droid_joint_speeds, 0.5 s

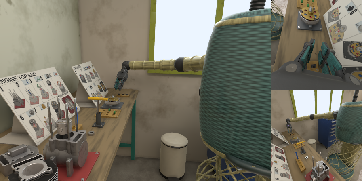R joints 76 56 102 59 129 85 -92, 863 -486 90, 0 71 -70, 100 1 1, 23. Torso joints 596. Base. Camera 164 753 422, 39 -89 -24, -92 -40 2

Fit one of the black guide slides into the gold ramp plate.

[0.06, -0.29, -0.08, -0.59, -0.13, 0.48, -0.64, 0.80, 0.000, 0.000, 0.000, -0.002]
